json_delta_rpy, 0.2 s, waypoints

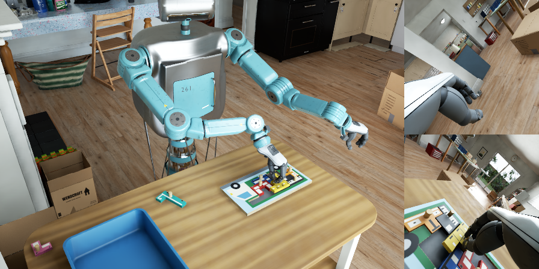R 571 88 846, 10 0 -100, 98 15 10, 5, tips 15 36 125, 21 55 125, 4 56 125. L 634 449 895, -6 22 -97, -33 -92 -19, 25, tips 15 -27 124, 22 -67 125, 4 -67 126. Base. Camera 1288 -710 1706, -71 46 -54, 54 84 0

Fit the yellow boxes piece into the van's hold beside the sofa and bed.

{"right": {"position": {"x": 1.1, "y": 1.7, "z": -10.0}, "rotation": {"roll": 0.0, "pitch": 0.1, "yaw": 0.1}, "grip": 0.00, "thumb": {"thumb_x": -0.4, "thumb_y": 4.0, "thumb_z": -1.0}, "index": {"index_x": -0.5, "index_y": -2.4, "index_z": -0.5}, "middle": {"middle_x": 0.4, "middle_y": -2.0, "middle_z": -1.0}}, "left": {"position": {"x": -0.2, "y": -0.1, "z": -1.1}, "rotation": {"roll": 0.2, "pitch": -0.1, "yaw": 0.0}, "thumb": {"thumb_x": -0.2, "thumb_y": 0.3, "thumb_z": -0.1}, "index": {"index_x": 0.0, "index_y": 0.6, "index_z": 0.0}, "middle": {"middle_x": 0.0, "middle_y": 0.5, "middle_z": 0.0}}, "base": {"forward": 0.0, "left": -0.3, "turn_left": 0.0}}
